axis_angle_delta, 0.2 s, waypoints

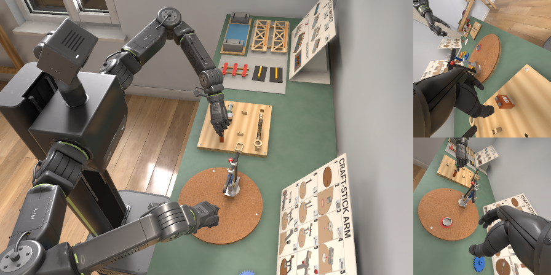R 478 -240 197, 0 0 -100, 56 83 0, 47, tips 13 10 104, 20 69 106, 5 69 105, -9 34 55, -18 33 50. L 454 202 80, 30 3 -95, -12 99 -1, 25, tips 12 -13 105, 13 -65 106, 5 -37 63, -9 -34 55, -18 -33 50. Base. Camera 604 -599 1014, -16 62 -77, 98 20 -5

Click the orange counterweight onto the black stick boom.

right position: 0.0 -0.1 0.0; rotation: 0.48 0.03 0.88 0.2; gripper: 4.7; thumb: 0.0 0.0 0.0; index: 0.0 0.0 0.0; ring: 0.0 0.0 0.0; little: 0.0 0.0 0.0
left position: -0.1 0.6 -1.3; rotation: -0.16 0.98 0.13 2.1; middle: 0.0 0.1 -0.1; ring: 0.0 0.0 0.0; little: 0.1 0.0 -0.1
base: 0.0 -0.1 0.0
